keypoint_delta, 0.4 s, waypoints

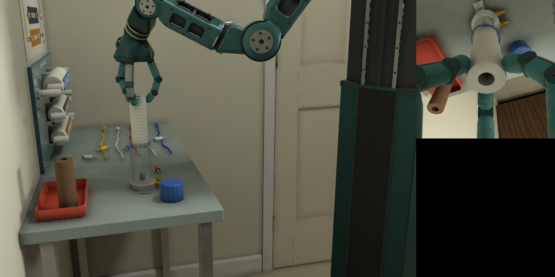R -184 201 1132, 0 100 0, 79 0 -62, 36, tips 0 -26 152, 24 14 152, -22 13 151. Base. Camera 440, -1 27 96, 100 2 0

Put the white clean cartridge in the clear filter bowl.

R500558500511499491488499509t500511495i485488493m514492493 B500500500
